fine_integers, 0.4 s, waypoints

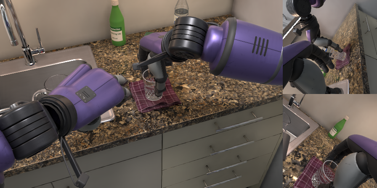R 869 24 78, 16 1 -99, 98 9 16, 71, tips 26 25 218, 42 123 220, 11 123 219, -18 75 98, -39 73 89. L 712 214 123, 57 1 -82, -48 81 -33, 73, tips 26 -32 217, 42 -131 219, 11 -132 219, -18 -70 115, -38 -68 104. Camera 113 202 713, 73 -13 -67, -21 -98 -4
86926,2376,7841,20360,22397,1769,7126,2629,2515,21765,4205,12260,21976,1063,12262,21926,-1794,7545,9780,-3921,7343,8908,71195,21369,12305,-7820,24244,-2302,7323,2619,-3211,21744,4159,-13142,21915,1081,-13166,21901,-1752,-7000,11541,-3760,-6843,10422

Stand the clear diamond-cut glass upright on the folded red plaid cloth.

86895,2396,7907,20360,22402,1755,11478,2619,988,21777,4107,15072,21996,1064,14971,21941,-1760,7108,11036,-3641,6722,9995,71183,21309,12272,-7822,24243,-2305,7337,2631,-3198,21744,4128,-13195,21953,1079,-13172,21898,-1761,-6997,11550,-3705,-6793,10388
